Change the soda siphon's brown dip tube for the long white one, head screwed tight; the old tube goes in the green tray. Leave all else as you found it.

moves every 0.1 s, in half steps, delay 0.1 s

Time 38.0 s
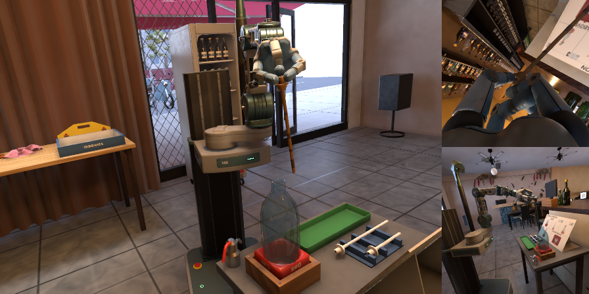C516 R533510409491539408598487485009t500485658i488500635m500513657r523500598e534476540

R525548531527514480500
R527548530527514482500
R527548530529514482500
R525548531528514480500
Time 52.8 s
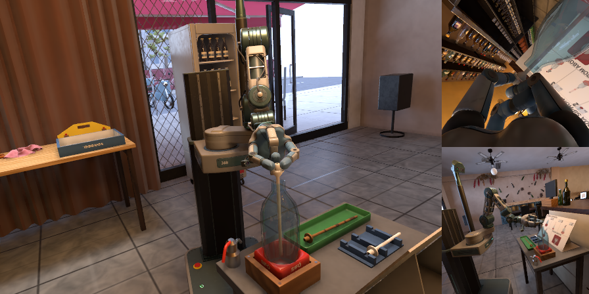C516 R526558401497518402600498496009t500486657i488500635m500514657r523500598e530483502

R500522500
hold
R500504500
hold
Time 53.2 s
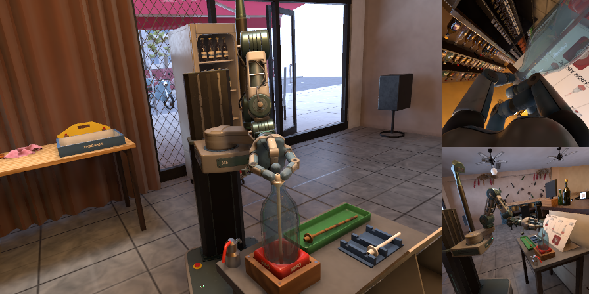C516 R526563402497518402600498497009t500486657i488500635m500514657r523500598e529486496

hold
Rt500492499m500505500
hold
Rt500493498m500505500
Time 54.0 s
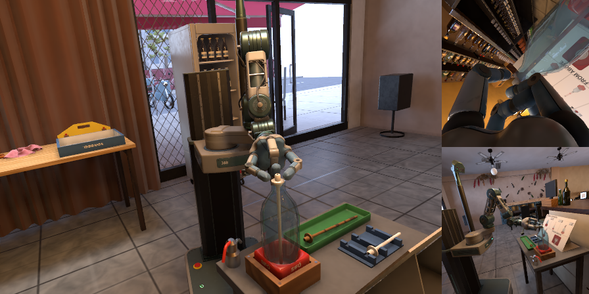C516 R526563401497518402600498497027t500475656i488500635m500521657r523500598e529486496

hold
hold
R501496523e498496522
R502492547e497490540
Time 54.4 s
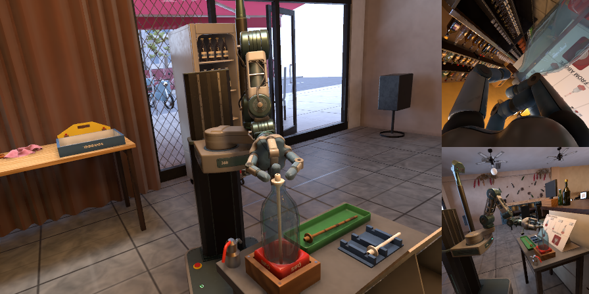C516 R526563402497518402600498497033t500474657i488500635m500526657r523500598e529486496

R503488559e498488542
R502490551e494490539
R501494530
R500498511
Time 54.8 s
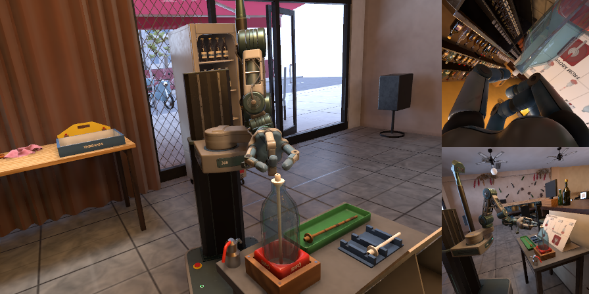C516 R527561413497518402600498496033t500474657i488500635m500526657r523500598e528484505

hold
hold
R493506503506502493500t500495500i519500513m500505500r487500530
R485512506514504488500t500489500i545500521m500511500r448500556e506492526
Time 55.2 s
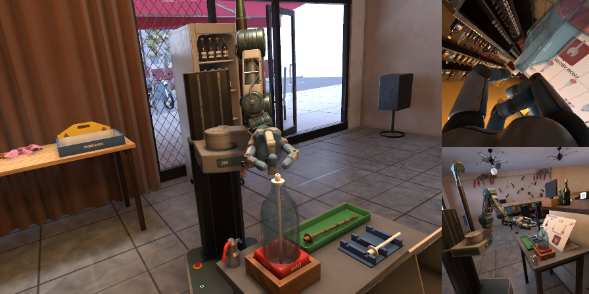C516 R527561414497518402600498496034t500474657i489500636m500526657r523500599e528484506

R479516506520508481500i542500519e509488537
R474518511523510478500i528500508e507488538
R471522510527510476500r472500513e499488539
R470522510528510478500e498494538
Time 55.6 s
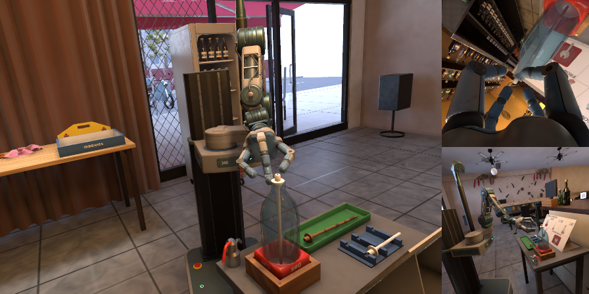C516 R522565415495533406598484489054t500463657i533500657m500537657r475500653e529482512

R472520511528512478500e500492526
R472522511527512476500e495492515
R472524505527514476500
R474522504528514478500
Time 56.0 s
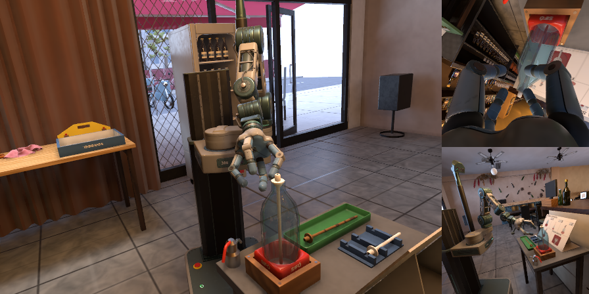C516 R517570418495550414594472479055t500463657i537500657m500537657r464500657e528480517

R475520502528516480500
R474522500528516480500
R474524500527518480500
R476524499527518480500
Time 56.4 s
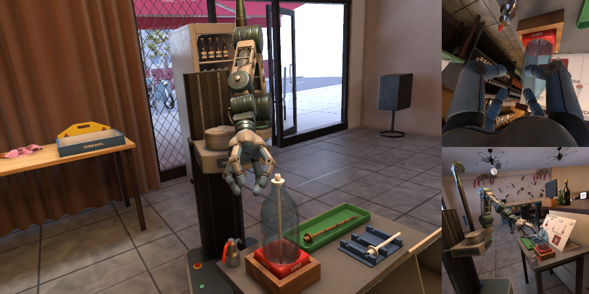C516 R510576418495569428584463459055t500463657i537500657m500537657r464500657e527480515

R477522496527520482500
R476522495527520482500
R477524496526520485500
R479524496526522485500
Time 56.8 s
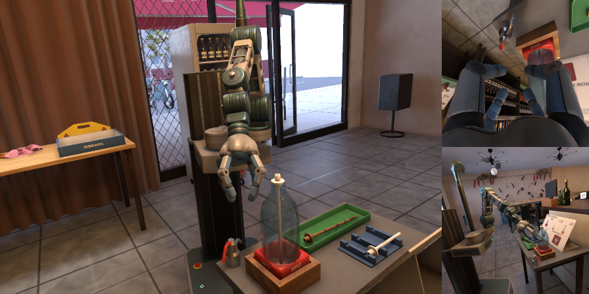C516 R505581418496583444571463440055t500463657i537500657m500537657r464500657e524481509

R481522495527522487500
R482524494527522487500
R484524493528524489500
R485524491527524491500
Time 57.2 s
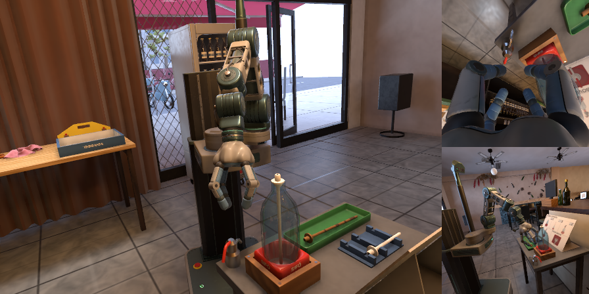C516 R501587418497593462556471423055t500463657i537500657m500537657r464500657e521483499

R485524491527524491500
R486524493527524493500
R488524492526526494500
R488526492526526494500
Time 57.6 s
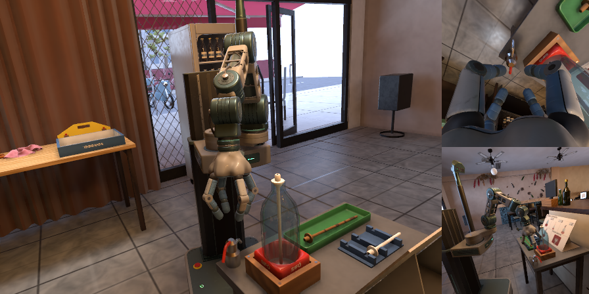C516 R498592417497598483539485409055t500463657i537500657m500537657r464500657e517488488

R489536494524522495500
R491546493519518494500
R494552496511510495500
R497548499506504498500
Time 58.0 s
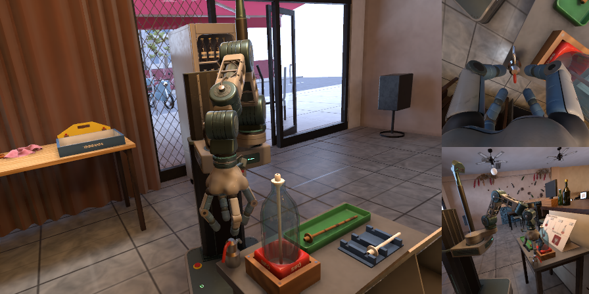C516 R497601416500600499524499403055t500463657i537500657m500537657r464500657e513494476

R500528500
R500510500
R500500500498500501500
hold
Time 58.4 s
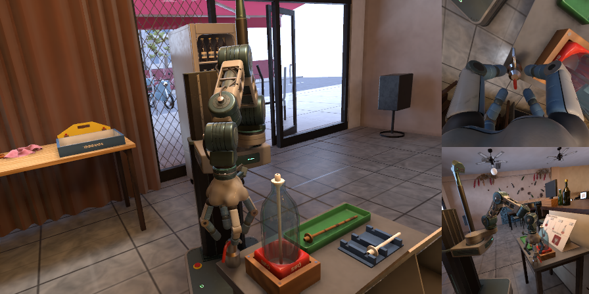C516 R496606416500600500523500403055t500463657i537500657m500537657r464500657e511498472

R501504502t500504500i495500500m500495500r504500500
R499532503
R499560503t500504500i495500500m500495500r505500500
R498574501t500504500i495500500m500495500r504500500
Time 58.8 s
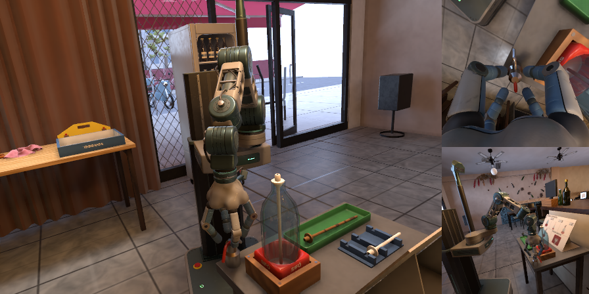C516 R496608416500600500523500403049t500466657i534500658m500534657r466500657e511499471

R498570501t500504500i495500500m500495500r504500500
R498550501t500504500i495500500m500495500r504500500
R500528500t500504500i498500500m500498500r504500500
R500512500t500499500r501500500
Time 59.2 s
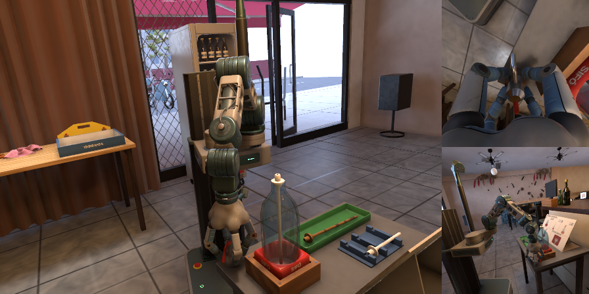C516 R496623416500600500523500403039t500471657i529500658m500529658r471500657e509506465

Rt500507497i486500494m500487495r512500495
R502504499t500515493i474500488m500475488r524500489
Rt500521490i467500482m500467482r532500483
Rt500518492i471500485m500472485r528500486
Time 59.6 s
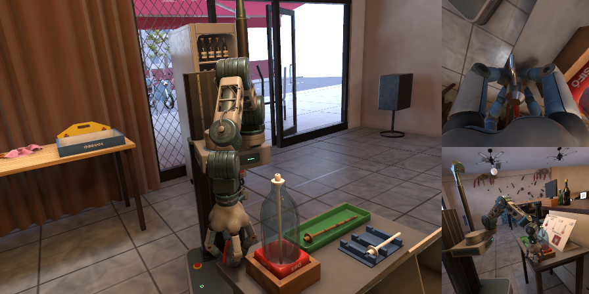C516 R496624416500600500523500403035t500472656i527500657m500527657r473500657e509507464

Rt500515493i475500487m500475487r524500487
Rt500517492i472500485m500472485r527500485
Rt500519491i469500482m500469483r530500483
R501498502
R499480503
R496456502t500514494i476500488m500477488r523500489
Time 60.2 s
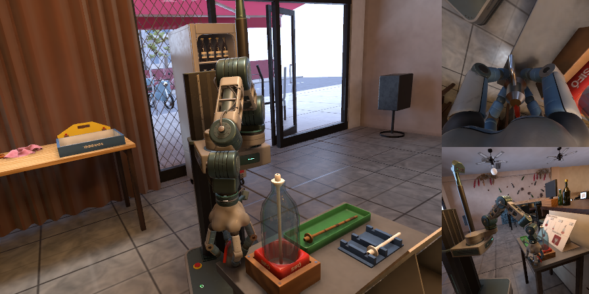C516 R496624416500600500523500403035t500473656i527500657m500526657r473500657e509507464

R494430502t500515494i475500487m500475487r524500488
R493412503500496500500t500513495i478500489m500478489r521500490
R493402503500488500500t500515494i475500487m500475487r524500488e510458541
R493400503502478499500t500517492i472500485m500472485r527500486
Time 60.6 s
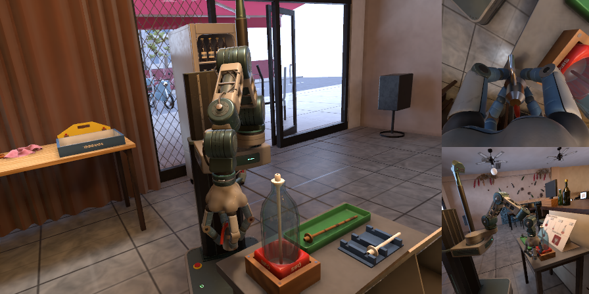C516 R495608417500600499525500403035t500473656i527500657m500527657r473500657e510499470

R496410502502470499500t500519490i469500482m500469482r530500483
R496426500500464500500t500519491
R497434499500462500500
R498434501502462499500
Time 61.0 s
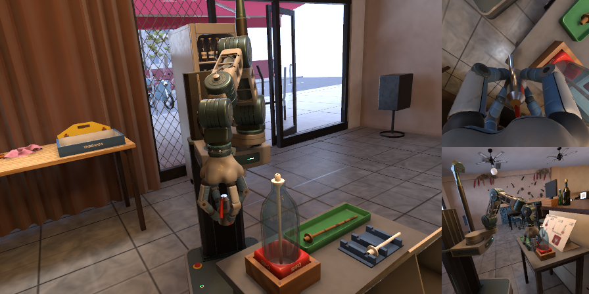C516 R494590417500600499547499412035t500473656i527500657m500526657r473500657e512491478

R498436501502462499500
R496438502500460500500
R498436501500460500500
R498434501501462502500
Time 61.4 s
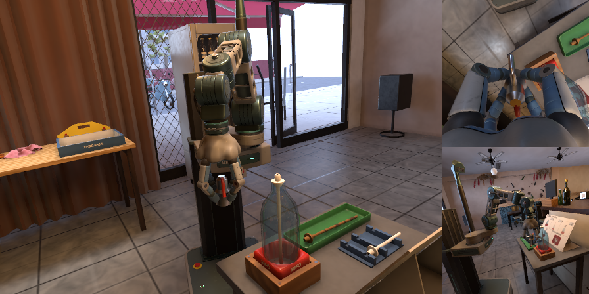C516 R494576417500600500571500429034t500473656i527500657m500526657r473500657e512487482

R498436501501464502500
R498436501500462500500
R500438500502462499500
R501440497502462499500
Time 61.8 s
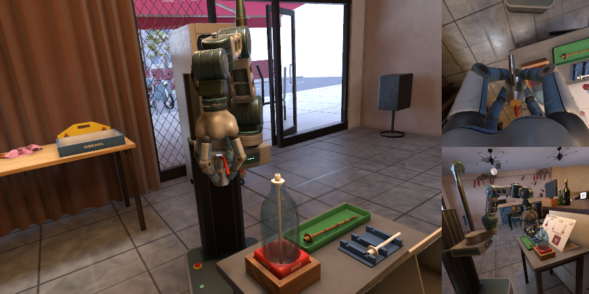C516 R494562418500600500588500452034t500473656i527500657m500526657r473500657e513484486

R514446492500462500500
R527454487500462500500
R547464477500462500500
R562476466500462500500e518514475
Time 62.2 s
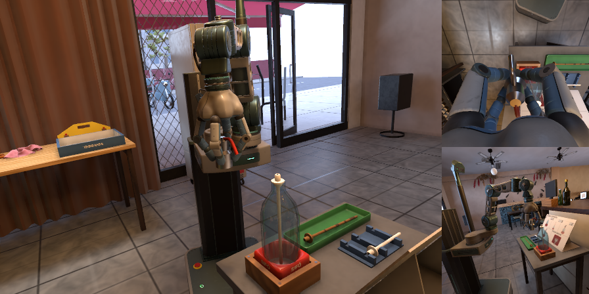C516 R496552416500600500597500475034t500473656i527500657m500526657r473500657e513482486

R576486458500462500500e522520465
R587492454500462500500e525522460
R585494454500466500500e525522460
R578498459499470498500e520526459
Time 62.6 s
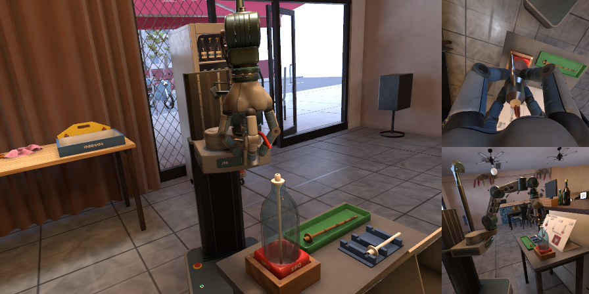C516 R515549407499600500600501507034t500473656i527500657m500526657r473500657e517486480

R561504469499476498500e517524467
R543510478500482500500
R521510489500490500500
hold
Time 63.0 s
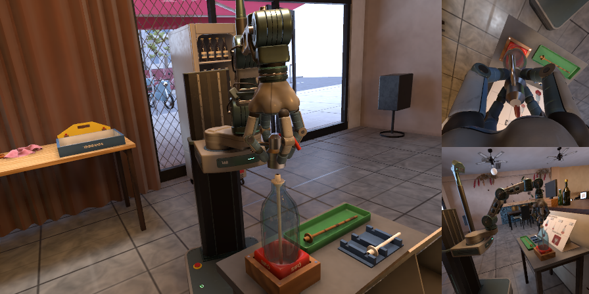C516 R527550401500600501597500524034t500473656i527500657m500526657r473500657e522491472

hold
hold
R500514500
R499530498
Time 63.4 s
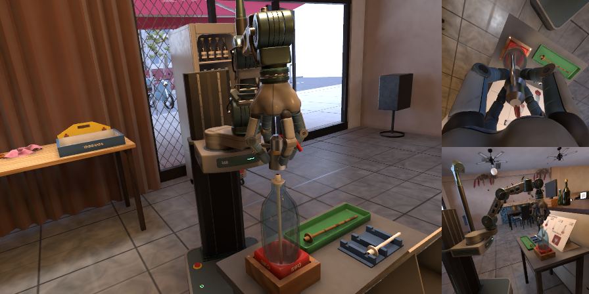C516 R527551400500600500597500524034t500473656i527500657m500526657r473500657e522491472

R499534498
R500530500
R501524502
R500520500
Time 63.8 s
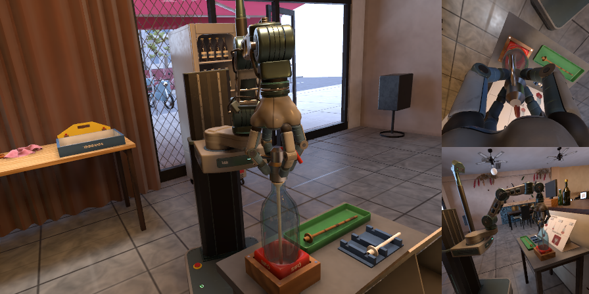C516 R527557400500600501597500524034t500473656i527500657m500526657r473500657e522492472

R498516501
R498512501498504501500
R500506500498526501500
R500502500500550500500
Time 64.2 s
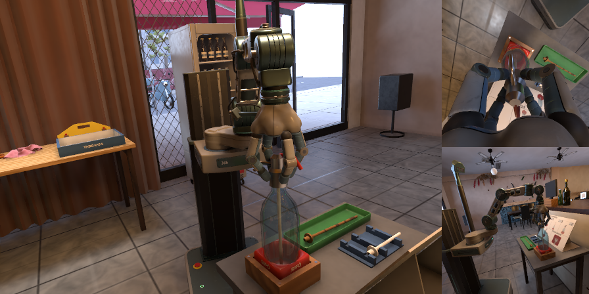C516 R527561400500600500598500521034t500473656i526500657m500526657r473500657e523492472

R500502500500578500500
R500502500500598500500
R500502500500606500500
R500502500500608500500
